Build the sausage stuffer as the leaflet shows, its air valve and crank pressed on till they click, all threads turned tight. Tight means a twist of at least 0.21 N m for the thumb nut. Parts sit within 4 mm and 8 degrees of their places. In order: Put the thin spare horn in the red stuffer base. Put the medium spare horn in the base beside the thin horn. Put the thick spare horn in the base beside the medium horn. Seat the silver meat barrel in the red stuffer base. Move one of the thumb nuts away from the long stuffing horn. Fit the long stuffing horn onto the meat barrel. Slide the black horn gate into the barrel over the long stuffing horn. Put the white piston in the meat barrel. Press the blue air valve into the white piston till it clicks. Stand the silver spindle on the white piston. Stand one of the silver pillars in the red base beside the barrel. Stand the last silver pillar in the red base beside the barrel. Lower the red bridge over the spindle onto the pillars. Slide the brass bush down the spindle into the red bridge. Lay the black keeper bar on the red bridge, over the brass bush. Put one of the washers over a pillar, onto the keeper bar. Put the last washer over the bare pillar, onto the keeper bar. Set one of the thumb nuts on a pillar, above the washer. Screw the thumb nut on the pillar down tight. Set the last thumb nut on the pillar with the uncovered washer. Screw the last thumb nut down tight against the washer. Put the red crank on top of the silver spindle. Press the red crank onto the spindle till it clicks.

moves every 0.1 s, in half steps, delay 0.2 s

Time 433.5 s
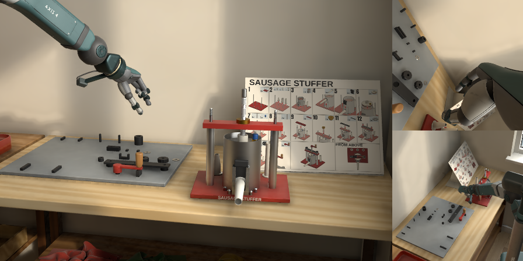C515 R461583632547588504527481594030t515516624i515578625m506543574e381495544

hold
hold
hold
hold
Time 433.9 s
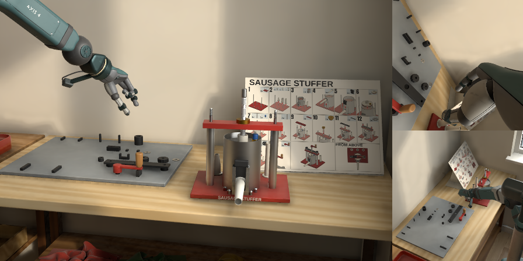C515 R454583629547588504528481594030t515516624i515578625m506543574e373495543

hold
R500520513497494495500
R501546525493488489500
R500572540488480484500
